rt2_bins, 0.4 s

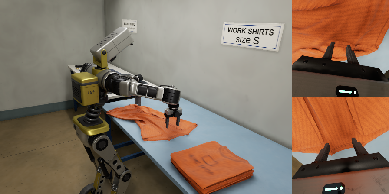R 394 -313 60, 0 0 -100, 97 -23 0, 70. L 403 96 80, -3 -5 -100, 15 99 -5, 37. Base. Camera -541 -1208 724, 58 74 -34, 79 -61 2

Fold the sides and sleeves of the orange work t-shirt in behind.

0 127 124 109 129 128 141 93 137 121 115 125 126 133 168 128 128 128
